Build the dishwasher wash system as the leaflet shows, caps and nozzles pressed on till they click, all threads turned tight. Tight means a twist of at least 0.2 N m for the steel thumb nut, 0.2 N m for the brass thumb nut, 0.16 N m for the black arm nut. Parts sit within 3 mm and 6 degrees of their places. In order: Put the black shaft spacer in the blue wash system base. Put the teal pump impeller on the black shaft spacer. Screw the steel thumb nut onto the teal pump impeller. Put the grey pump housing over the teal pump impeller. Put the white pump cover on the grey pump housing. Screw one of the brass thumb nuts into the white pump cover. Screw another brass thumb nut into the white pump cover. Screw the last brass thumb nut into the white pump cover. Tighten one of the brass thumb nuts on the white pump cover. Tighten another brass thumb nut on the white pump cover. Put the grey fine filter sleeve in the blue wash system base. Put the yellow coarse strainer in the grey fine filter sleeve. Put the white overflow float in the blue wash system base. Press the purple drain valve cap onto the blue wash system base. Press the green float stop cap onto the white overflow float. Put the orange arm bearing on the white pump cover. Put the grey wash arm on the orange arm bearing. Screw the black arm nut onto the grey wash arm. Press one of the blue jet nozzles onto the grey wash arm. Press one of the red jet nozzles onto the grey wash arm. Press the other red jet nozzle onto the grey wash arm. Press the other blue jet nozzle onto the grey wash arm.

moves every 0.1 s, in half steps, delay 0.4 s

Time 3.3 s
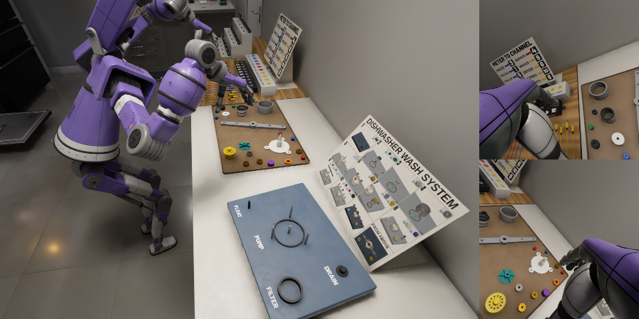C541 R493606440500600500584500553096t515488623i521606624m504606625r487607622e434609391 L461596549500600500415500447096t515512623i521394624m504394625r487393622e391565591

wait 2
Ri501500500r500489501
Ri502500500m501500500r500458494
Ri502500500m502500500r502437467
Rm502500500r503450448
Rr502479458
Rr501497480
Rr500499493
Rr500500495
L492500512
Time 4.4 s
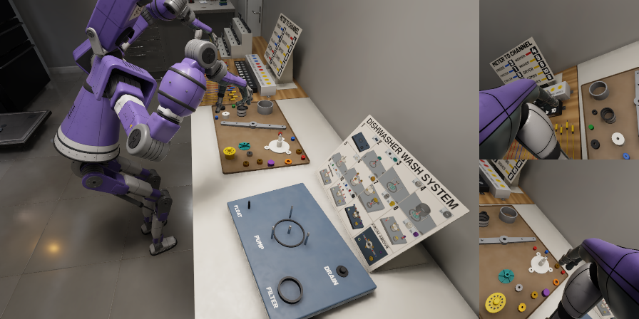C541 R493606440500600500585500553096t515488623i523606624m506606625r490540580e434609391 L461596549500600500415500447096t515512623i521394624m504394625r487393622e391565591

L478500531
L461500556
L446500572
L435500582e421516558
L432500582
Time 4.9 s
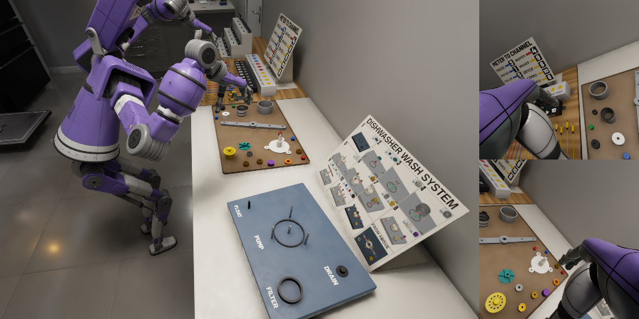C541 R494606440500600500585500553096t515488623i523606624m506606625r490540567e434609391 L460596550500600500415500447096t515512623i521394624m504394625r487393622e389566594

L428498581
L425498581
L421500577
L418500571e402528528
L416502567e399528520
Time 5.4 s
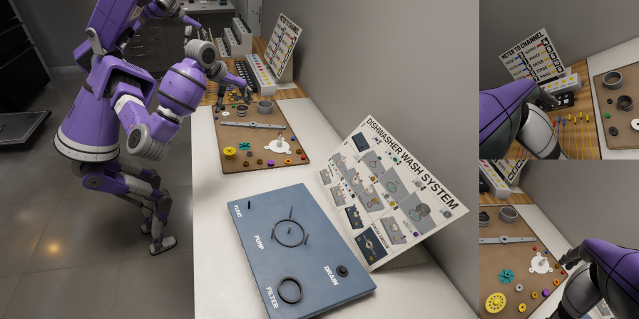C541 R493606440500600500584500553096t515488623i523606624m506606625r490540566e434609391 L444596570500600500415500447096t515512623i521394624m504394625r487393622e368572609

L416504561e400530513
L425512548
L442518534
L466516520
L485508508
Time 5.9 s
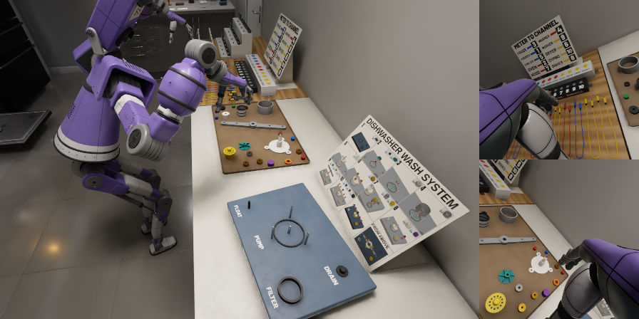C541 R493606440500600500584500553096t515488623i523606624m506606625r490540566e434609391 L422596590501600500415500447096t515512623i521394624m504394625r487393622e341580616

hold
hold
hold
hold
R501502499
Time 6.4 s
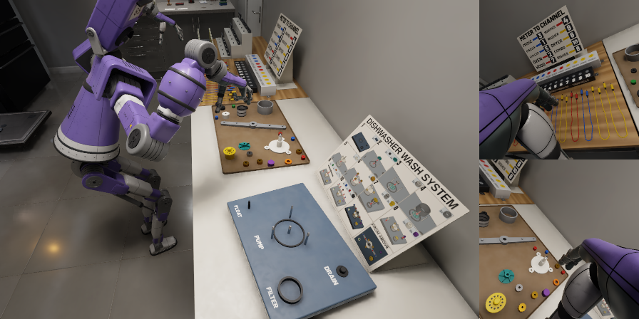C541 R493606440500600500585500553096t515488623i523606624m506606625r490540566e434609391 L411599597500600500415500447096t515512623i521394624m504394625r487393622e331585616

R504508498501504501500
R505514497504506504500
R505518497506506505500e499516501
R508522497506508505500e502522504
R513526498507510507500e503522505
R514532499508512509500e503524505
R514538502508512509500e505526507
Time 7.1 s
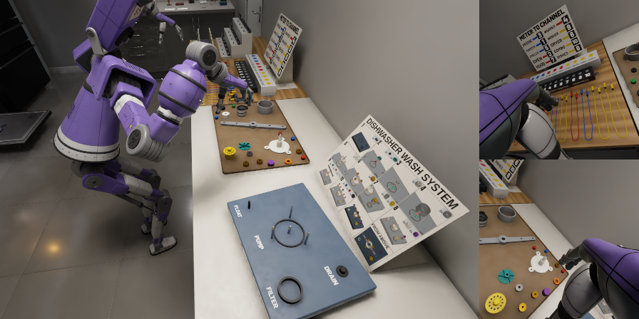C541 R494608440498600502586501551096t515488623i523606624m506606625r490540566e433611391 L411599597500600500415500447096t515512623i521394624m504394625r487393622e331585616

R515542508510512509500e503530508
R518546513512512511500e505536512
R520550520511512512500e509538516
R520554529511512512500e514538520
R519556539512510513500e517542526
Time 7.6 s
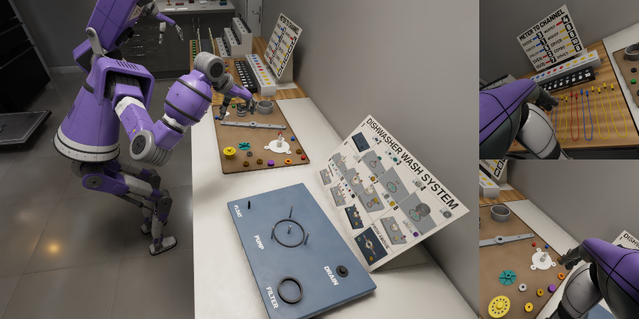C541 R497617440491599510590504542096t515488623i523606624m506606625r490540566e434618393 L411599597500600500415500447096t515512623i521394624m504394625r487393622e332585616

R520556550512508513500e523540531
R520554561509506514500e527536535
R518550570508504512500e531534541
R516546581508502509500e534532546
R515542591508500509500e537528552
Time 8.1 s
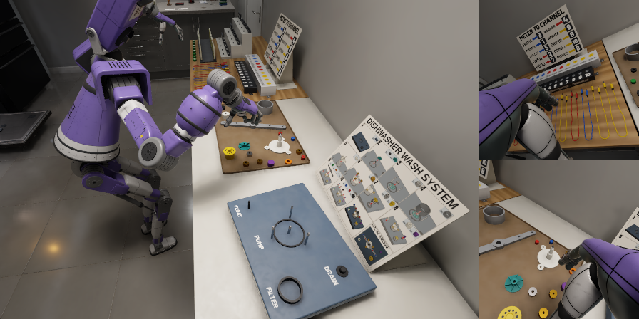C541 R502629447482596521593510534096t515488623i523606624m506606625r490540566e437626397 L411599597500600500415500447096t515512623i521394624m504394625r487393622e331585616

R513534597503498508500e540522554
R509526604502498507500e542514559
R506520610500496503500e542508561
R502512609499494499500e542498561
R496506609497494497500e542492561
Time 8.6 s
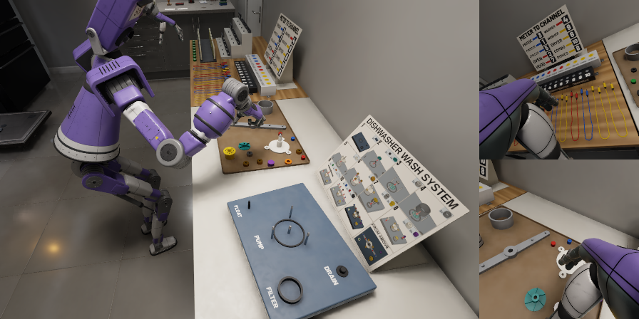C541 R506643470470591528592520533096t515488623i523606624m506606625r490540566e448635412 L411599597500600500415500447096t515512623i521394624m504394625r487393622e332585616

R495500605494494495500e540484560
R494494602491492492500e539476562
R493490595491492489500e536470559
R491488586492494488500e531468552
R490486577491496486500e528464549
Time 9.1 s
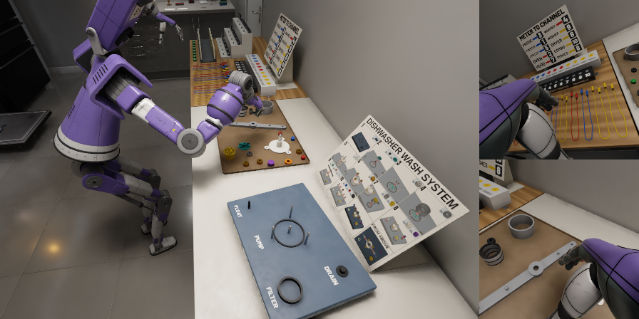C541 R507647496467591525591522536096t515488623i523606624m506606625r490540566e458635425 L411599597500600500415500447096t515512623i521394624m504394625r487393622e331585616

R491482570489496485500e525460547
R494482561489496482500e521458543
R496484553489496482500e516460539
R497482546491498484500e513462533
R499484537493500483500e512464529
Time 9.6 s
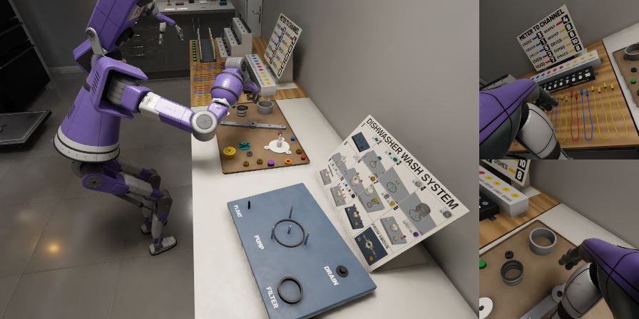C541 R506645521475596515590517540096t515488623i523606624m506606625r490540566e467627441 L411599597500600500415500447096t515512623i521394624m504394625r487393622e331585616

R500486530495500485500e508468524
R500486524495498488500e505474518
R500488518494498489500e505472518
R501490511495500490500e503480511
R502492507e502488507
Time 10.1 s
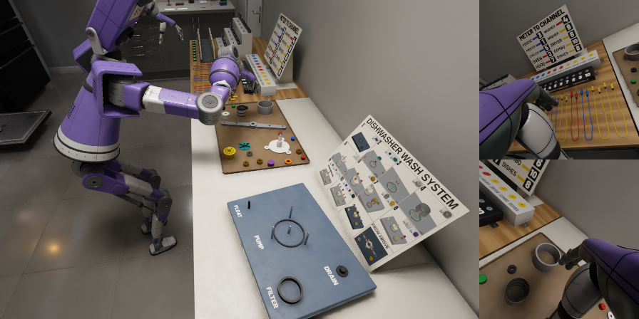C541 R505640535492600504591506541096t515488623i523606624m506606625r490540566e472614453 L411599597500600500415500447096t515512623i521394624m504394625r487393622e331585616

R500496506500500497500e500494506
R500500503499500499500
hold
hold
hold
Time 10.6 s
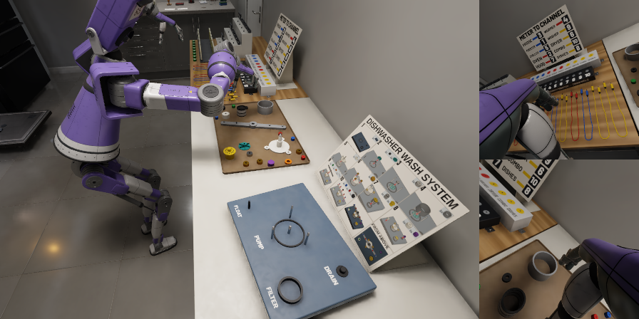C541 R506637538499600501591500541096t515488623i523606624m506606625r490540566e473610456 L411599597500600500415500447096t515512623i521394624m504394625r487393622e331585616

R502518515t500505501i500491501m500494500
R503540535500502500500t500511501i500486501m500489500
R506560556t500511501i501486500m500488500
R508570569500502500500t500513500i501489500m500488500 L501500501
R510580573500504500500t500512500i500488500m500488500
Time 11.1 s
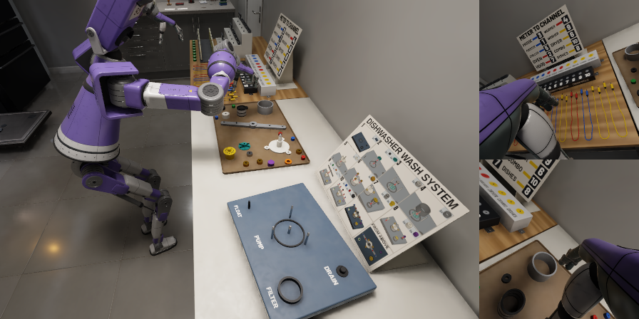C541 R506637539500600500591500541096t515488623i523605624m506606625r490540566e473610456 L411599597500600500415500447096t515512623i521394624m504394625r487393622e331585616

R510576570t500512500i500487500m500488500e485526567
R506564559501502499500t500512500i500488500m500488500e485520553
R504546544t500511500i500495500m500488500
R503526524t500509500i500496500m500495500
Rt500502500m500496500
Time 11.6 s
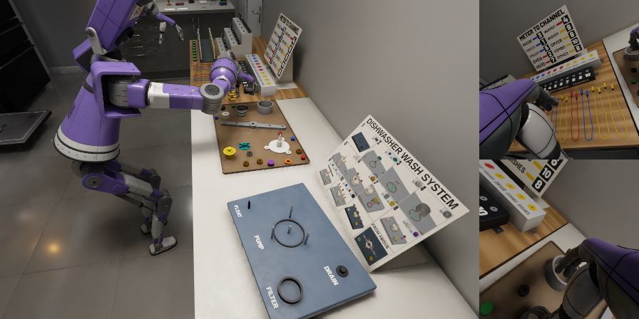C541 R508657557499600499592501539059t515509624i524580625m506585625r490540566e471618474 L412599597500600500416500447096t515512623i521394624m504394625r487393622e332585616

Rt500498500i500499500m500499500
Rt500505499i499496499m500495499r500500499
R500504500t500502500i499500500m500499500
R500528500t500507499i500497500m500497499
R500552500t500499500i501502500m500501500
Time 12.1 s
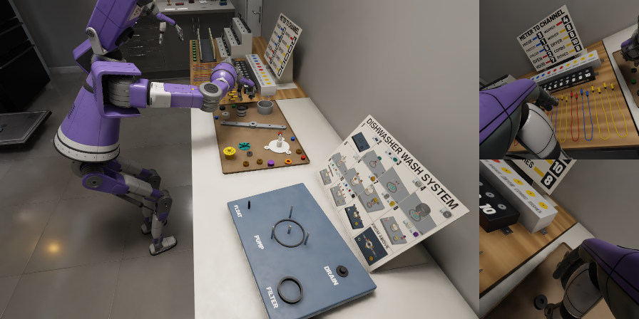C541 R509664563500600500592500538039t515519624i524573625m506574625r490540566e469620480 L412599597500600500415500447096t515512623i521394624m504394625r487393622e332585616

R500558500r500500501
R500548500
R500534500
R500524500
hold
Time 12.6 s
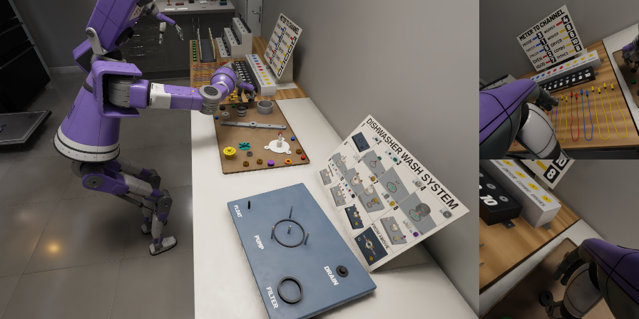C541 R509672563500600500592500538035t515522624i524572625m506572625r490540566e467624480 L412599597500600500415500447096t515512623i521394624m504394625r487393622e332585616

R500504500
hold
Rt500500501i500500501
Rt500502501i500499501m500498501
Rt500504500i500496500m500496500
Rt500506500i500494500m500495500
Ri500494500m500495500
Rt500506500i500495500m500495500
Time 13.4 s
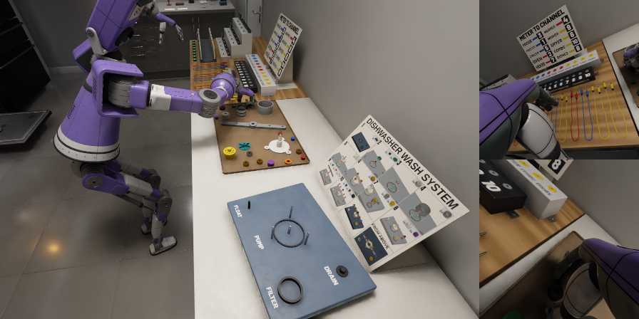C541 R509678563500600500592500538036t515521624i524573625m506572625r490540566e466627480 L411599597500600500415500447096t515512623i521394624m504394625r487393622e332585616

Rt500506500i500494500m500495500
Rt500507500i500494500m500495500
Rt500507499i500494500m500495500
Rt500508499i500494500m500495500
Rt501505499i499498500m500499500
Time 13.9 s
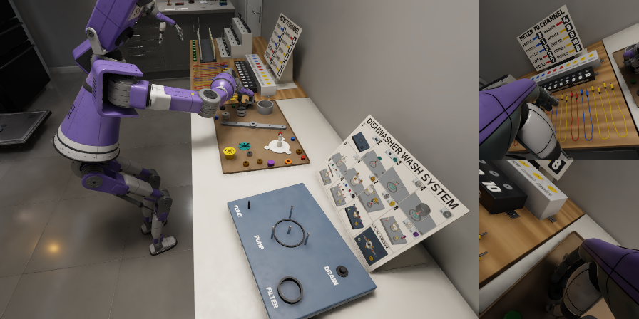C541 R509677563500600500592500538024t515525625i524564626m506564625r490540566e467627480 L411599597500600500415500447096t515512623i521394624m504394625r487393622e332585616

R501506499t501509498i499497499m500498499r500500498
Rt501513497i499496498m500497498r500500497
Rm500496498r500500497
Ri499494498m500495498r500500497
R501504499t501512497r500500497
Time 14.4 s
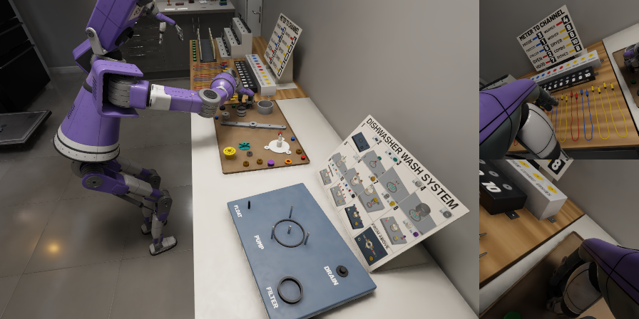C541 R509677563500600500592500538018t515527625i524560626m506561626r490540566e467627480 L411599597500600500415500447096t515512623i521394624m504394625r487393622e332585616

R501500499
R501492499r500500497
R504474496
R508454488r500501497e512474484
R518440471e518464468
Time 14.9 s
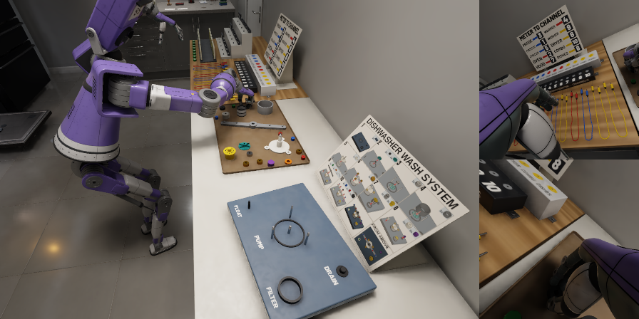C541 R509677563500600500592500538017t515528625i524560626m506561625r490540561e467627480 L411599597500600500415500447096t515512623i521394624m504394625r487393622e332585616

R528434450500498500500
R539440435r500501498
R545448422500498500500
R548452419500496500500
R548454419
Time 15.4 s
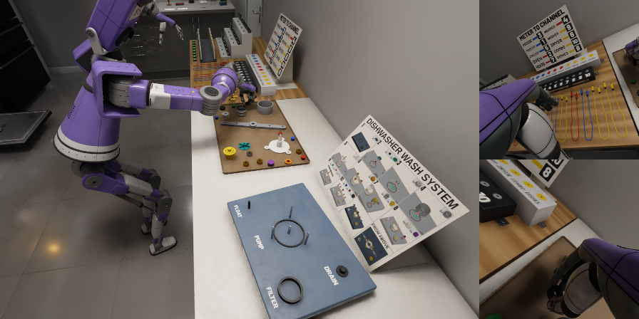C541 R512667559500600500592500538016t514529625i524560626m506561625r490541558e469622477 L411599597500600500415500447096t515512623i521394624m504394625r487393622e332585616

R548454419499496501500
R548458419e501474442
R548462419500498500500e500474446
R547470421500498500500
R539490435500498500500
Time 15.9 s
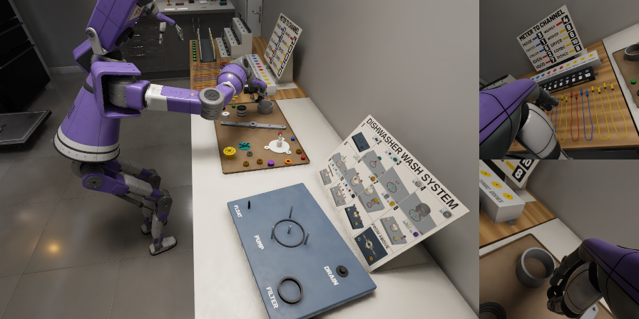C541 R525652535500600500591500542016t514529625i524560626m506561625r490542556e473615457 L411599597500600500415500447096t515512623i521394624m504394625r487393622e332585616

R527508455500498500500
R514510475
hold
R500502500
hold
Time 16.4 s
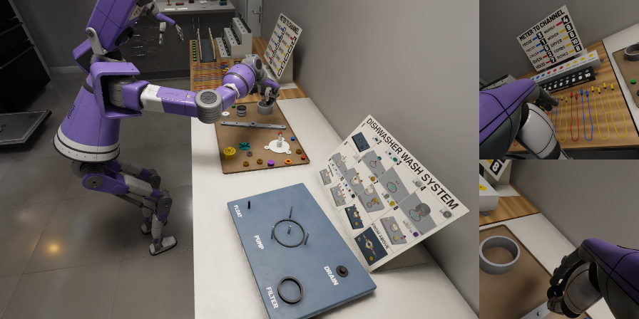C541 R536647517500600500590500543016t514529625i524560626m506561625r490542556e472612445 L411599597500600500415500447096t515512623i521394624m504394625r487393622e332585616

hold
Rt503511497r500501500
B500499497
B501495489
B503489477
Rt501510498 B505482465
